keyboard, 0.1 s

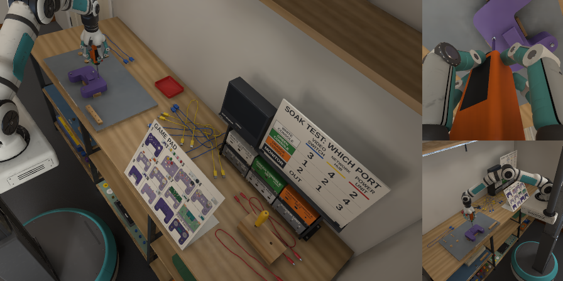R -388 984 1214, 0 100 0, -65 0 76, 42, tips 0 -27 146, 26 -8 146, 18 24 145, -17 24 146, -25 -9 146. Base. Camera 1983, 13 78 62, 99 -17 0

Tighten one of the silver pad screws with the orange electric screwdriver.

> x15 index 0 -1 0 middle 0 1 0 ring -1 0 0 little 0 -1 0
